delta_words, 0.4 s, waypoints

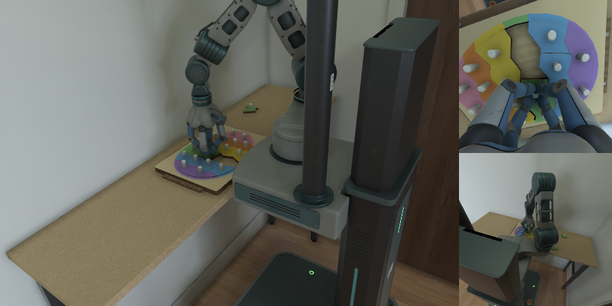R -117 615 1040, 0 100 0, -99 0 12, 8, tips 0 -13 157, 13 0 157, 0 14 157, -14 0 156. Base. Camera 1454, -4 52 85, 100 8 0

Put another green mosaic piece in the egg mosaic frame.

R left 1 down 1 away 2 tipaway 0 open 3t500498500i502500500m500502500r498500500 B500500500
